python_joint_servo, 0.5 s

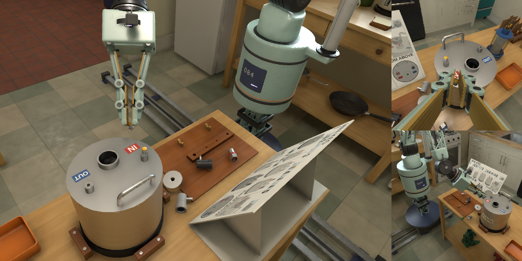R joints 7 36 120 -84 -41 34, 831 129 268, 45 60 -66, 79 -61 -1, 9. Torso joints 148. Camera 1094 581 720, -54 -49 -69, -73 68 9
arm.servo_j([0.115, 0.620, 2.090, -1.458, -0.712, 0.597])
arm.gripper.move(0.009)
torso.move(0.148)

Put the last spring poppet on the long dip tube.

arm.servo_j([0.016, 0.667, 1.881, -1.497, -0.625, 0.824])
arm.gripper.move(0.000)
